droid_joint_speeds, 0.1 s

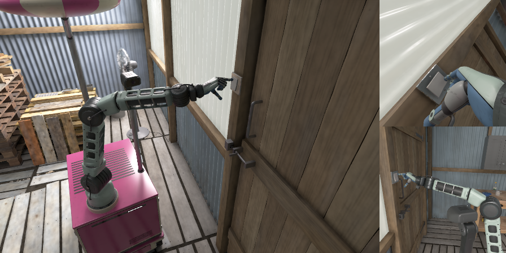R joints -42 8 19 76 -75 -13 75, 584 570 1373, 26 85 -45, 14 43 89, 61, tips 13 -11 103, 13 89 104, 5 37 62, -9 34 56, -18 32 50. Camera 1343 -26 1754, -75 40 -52, 47 88 0

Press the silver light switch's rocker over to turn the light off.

[0.16, -0.33, -0.09, 0.42, 0.25, -0.26, -0.12, 0.24, 0.000, 0.000, 0.000, 0.000, 0.000, 0.000, 0.000, 0.000, 0.000, 0.000, 0.000, 0.000, 0.000, 0.000, 0.000]
